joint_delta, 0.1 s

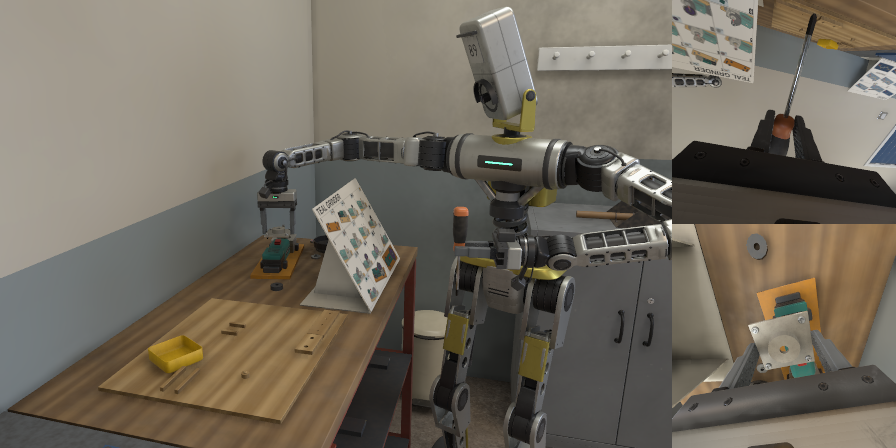R joints 96 91 -99 84 -90 87 -41, 348 -577 135, 0 -1 -100, 56 -83 0, 73. L joints 60 63 -90 128 -85 -15 149, 409 46 215, 50 -87 0, 87 50 0, 26. Torso joints 467. Base. Camera 1433 539 584, -74 -61 -27, -63 77 -1

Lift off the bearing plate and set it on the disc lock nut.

R485422507490509491566490 L500500500500499500501474 B500500500
